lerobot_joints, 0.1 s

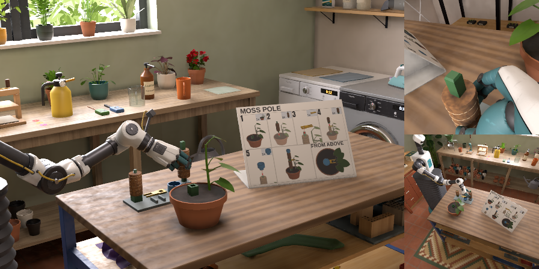R joints 46 -5 62 -41 -64 104, 712 -271 965, 70 10 -71, 14 -99 0, 37, tips 15 20 124, 24 73 125, 6 72 125, -10 42 56, -22 41 51. Torso joints 328. Base. Camera -529 -1811 1636, 63 73 -28, 75 -66 -2
{"j1.pos": 46.1, "j2.pos": -5.1, "j3.pos": 61.7, "j4.pos": -41.2, "j5.pos": -63.8, "j6.pos": 104.1, "grip.pos": 39, "thumb_x.pos": 15.4, "thumb_y.pos": 20.1, "thumb_z.pos": 124.4, "index_x.pos": 23.8, "index_y.pos": 72.7, "index_z.pos": 125.2, "middle_x.pos": 6.1, "middle_y.pos": 71.7, "middle_z.pos": 124.9, "ring_x.pos": -10.4, "ring_y.pos": 41.8, "ring_z.pos": 56.1, "little_x.pos": -21.7, "little_y.pos": 40.9, "little_z.pos": 51.2, "t1.pos": 327.7, "forward.pos": 0.0, "left.pos": 0.0, "turn_left.pos": 0.0}

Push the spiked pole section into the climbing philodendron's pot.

{"j1.pos": 47.0, "j2.pos": -4.5, "j3.pos": 65.8, "j4.pos": -39.1, "j5.pos": -67.4, "j6.pos": 100.5, "grip.pos": 23, "thumb_x.pos": 17.4, "thumb_y.pos": 45.7, "thumb_z.pos": 117.5, "index_x.pos": 22.5, "index_y.pos": 59.3, "index_z.pos": 122.2, "middle_x.pos": 5.9, "middle_y.pos": 59.3, "middle_z.pos": 121.0, "ring_x.pos": -10.6, "ring_y.pos": 42.0, "ring_z.pos": 55.7, "little_x.pos": -21.2, "little_y.pos": 40.8, "little_z.pos": 51.2, "t1.pos": 327.8, "forward.pos": 0.0, "left.pos": 0.0, "turn_left.pos": 0.0}
